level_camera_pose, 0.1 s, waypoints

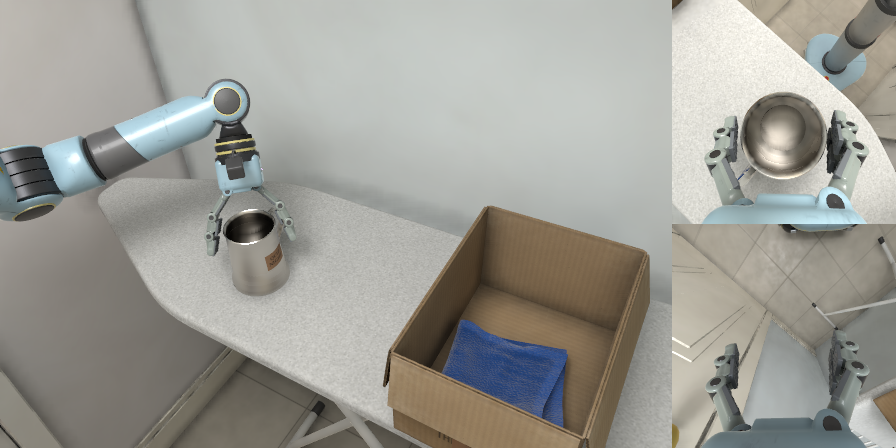R 46 643 35, 0 100 0, -22 0 98, 104. L -188 616 673, 8 85 -53, -99 0 -14, 104. Camera 1568, -6 65 76, 100 9 0
R512661259500600500478500598104 L453654418508585447401500486104

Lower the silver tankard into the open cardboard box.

L453654418508585448401501486068
